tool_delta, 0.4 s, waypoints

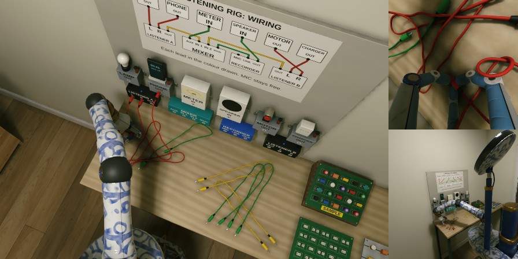R -236 1276 489, 42 89 -16, -83 45 33, 13, tips 0 -15 132, 12 7 132, -12 7 132. Base. Camera 1282, 1 93 38, 100 -1 0

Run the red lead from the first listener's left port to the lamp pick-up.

R499494485500498498487t500507497i492495495m508495495 B500500500
